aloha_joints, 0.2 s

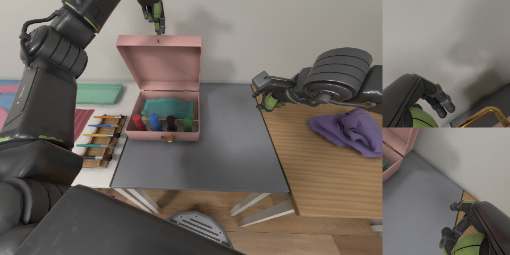R joints 102 39 -89 119 -112 77 -112, 462 -76 209, 1 0 -100, 96 27 1, 16, tips 25 64 107, 25 123 115, 4 66 120, -9 37 59, -21 38 54. L joints 100 39 -68 60 61 -88 33, 647 348 326, 0 -1 -100, -95 -30 0, 20, tips 15 -30 124, 24 -65 125, 6 -65 125, -10 -40 66, -22 -39 59. Torso joints 353. Base. Head 19 52. Camera 94 26 535, 58 21 -79, 33 -94 0
[1.752, 0.683, -1.184, 1.054, 1.059, -1.542, 0.580, 0.21, 0.015, -0.030, 0.124, 0.024, -0.065, 0.125, 0.006, -0.065, 0.125, -0.010, -0.040, 0.066, -0.022, -0.039, 0.059, 1.780, 0.684, -1.550, 2.077, -1.954, 1.352, -1.958, 0.17, 0.025, 0.064, 0.107, 0.025, 0.123, 0.115, 0.004, 0.066, 0.120, -0.009, 0.037, 0.059, -0.021, 0.038, 0.054, 0.353, 0.000, 0.000, 0.000, 0.340, 0.901]

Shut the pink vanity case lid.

[1.682, 0.728, -1.177, 1.141, 1.048, -1.512, 0.627, 0.14, 0.015, -0.038, 0.122, 0.024, -0.060, 0.124, 0.006, -0.061, 0.124, -0.010, -0.040, 0.065, -0.021, -0.039, 0.059, 1.780, 0.685, -1.550, 2.077, -1.955, 1.352, -1.958, 0.05, 0.026, 0.072, 0.098, 0.025, 0.124, 0.115, 0.004, 0.060, 0.117, -0.010, 0.037, 0.059, -0.020, 0.038, 0.055, 0.352, 0.000, 0.000, 0.000, 0.338, 0.900]
